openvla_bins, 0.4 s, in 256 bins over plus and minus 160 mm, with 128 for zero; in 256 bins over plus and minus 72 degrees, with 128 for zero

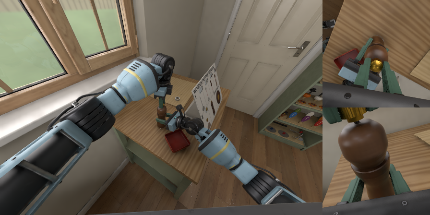R -2 58 641, -76 -14 63, 59 -55 59, 46. L 4 -19 562, -1 72 69, 27 -66 70, 23. Base. Camera 565, 0 -72 -69

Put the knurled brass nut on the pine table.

128 128 128 128 128 128 84 128 127 127 129 77 79 0 128 128 128
